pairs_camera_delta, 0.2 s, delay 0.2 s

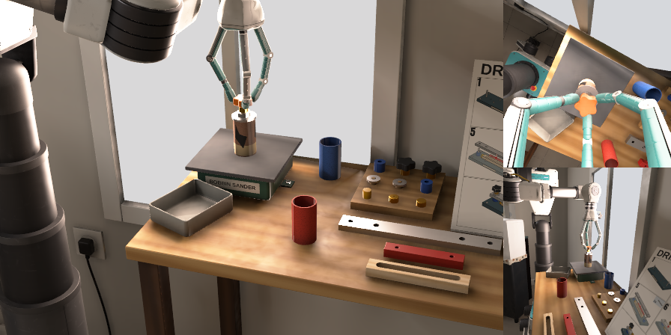R -15 -130 1523, 3 88 47, 92 15 -35, 29, tips 0 -21 199, 18 11 199, -18 11 199. Camera 777, -3 -88 -47

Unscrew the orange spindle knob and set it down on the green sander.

position x=+0 y=+0 z=+0 rotation rx=-1.9 ry=-50.9 rz=-27.3 grip=-15 thumb thumb_x=+0 thumb_y=+14 thumb_z=-4 index index_x=-18 index_y=-13 index_z=-7 middle middle_x=+19 middle_y=-12 middle_z=-7
